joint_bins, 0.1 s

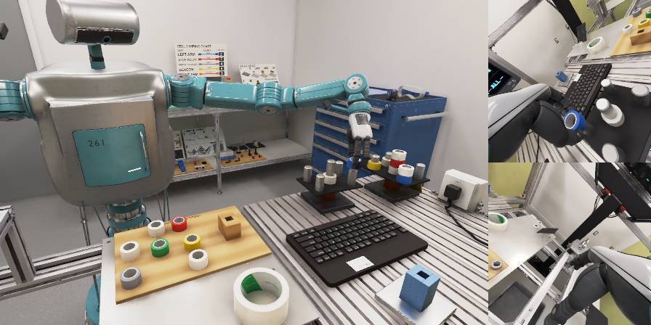R joints 125 47 -77 109 82 -96 60, 517 -203 339, 0 0 -100, 100 0 0, 96, tips 15 -12 123, 21 106 124, 4 106 125. L joints 80 66 -34 37 88 -86 -61, 519 637 147, 0 0 -100, -90 44 0, 33, tips 15 -23 125, 24 -71 125, 6 -71 125. Torso joints 224. Camera 1064 21 453, -84 39 -38, 43 90 0

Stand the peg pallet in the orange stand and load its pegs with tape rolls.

128 128 128 128 128 128 128 255 128 128 128 128 128 128 128 128 128 125 128 129 129 129 129 128 50 128 128 128 128 128 128 128 128 128 128
